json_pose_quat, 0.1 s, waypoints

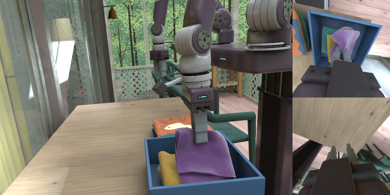R 340 -275 183, -1 0 -100, 58 -82 0, 35. L 345 395 134, -4 4 -100, 4 100 4, 13. Base. Camera 498 886 373, -6 -96 -26, -99 8 -8
{"right": {"position": [0.340, -0.275, 0.183], "rotation": [0.002, -0.953, -0.303, 0.003], "gripper": 0.035}, "left": {"position": [0.345, 0.395, 0.134], "rotation": [0.020, -0.021, -0.999, -0.020], "gripper": 0.013}, "base": [0.000, 0.000, 0.000]}

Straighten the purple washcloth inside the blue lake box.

{"right": {"rotation": [0.002, -0.955, -0.296, 0.005]}, "left": {"position": [0.346, 0.409, 0.166], "rotation": [0.019, -0.030, -0.999, -0.014], "gripper": 0.006}, "base": [-0.001, 0.000, 0.000]}
